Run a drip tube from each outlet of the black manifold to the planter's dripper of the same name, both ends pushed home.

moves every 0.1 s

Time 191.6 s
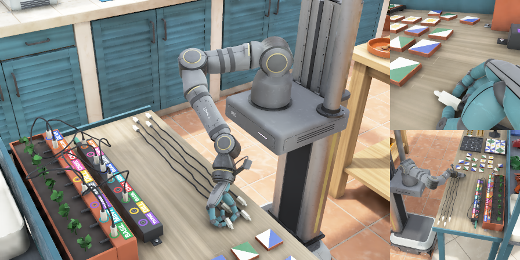C533 R522710459543571444416508446009t514522591i516551591m505537562e499646569

Ri500496501
Ri500495500
Ri500495500
R501500500t500503499i500499499
R501496500t501510496i501495496m500500498
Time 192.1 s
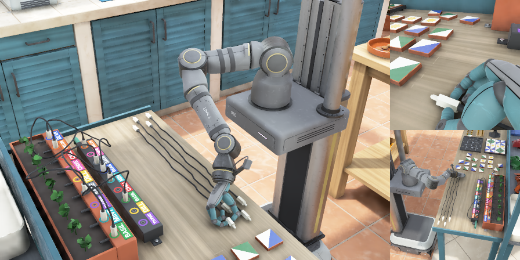C533 R522710459543571444416508446007t514521591i516546592m505537563e499646569

R500489500501499501500t501515493i502490492m500500497
R498478500504498505500t501515493i502488492
R495469500507496510500t501510496i502491495m500500497
R491462499510495513500m500500497
R487459498512494516500t502509495
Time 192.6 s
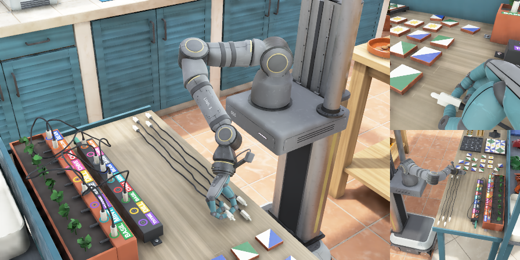C533 R521702459539577450418505444004t514525591i516546591m505537558e499634567

R484457497513493517500t501505497i501494497m500500497
R482457497513492518500
R481457497513492519500m500500498
R481458497514492519500m500500498
R481458497514492519500
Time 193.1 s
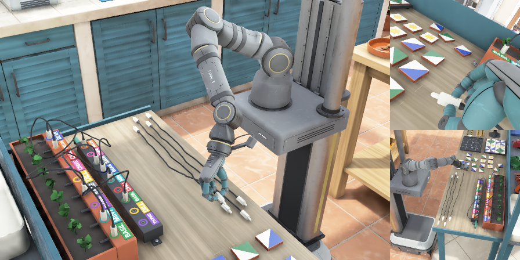C533 R513686458521593469424496435004t514526590i516547591m505537555e509609561

R480458496514492519500
R479458496514492519500m500501498
R477461496514492519500
R473464496514492519500
R468470495514492519500
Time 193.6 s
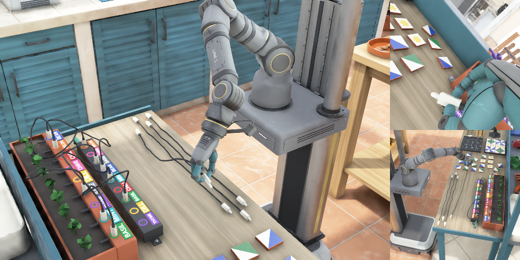C533 R504670457498599489434490426004t514526590i516547591m506538553e517598557

R463476495514492519500
R460483494514493519500t501506496i501492496
R458490494514493519500t501508495i502491495e498510484
R457494494514492519500t501510495i502490494e497513483
R456497494514492519500t501511494i502488493e497515482
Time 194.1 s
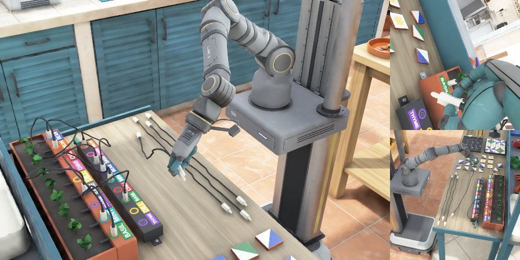C533 R487663455473596506445490417004t514526590i516547591m506538552e518600552

R455500494514492520500t502513493i503487492e498515481
R456503494513492520500t502514492i502486491e499516481
R460510494513492520500t503516491i503483490e499517480
R465520495513492519500e499520480
R474530496513492519500e499521480
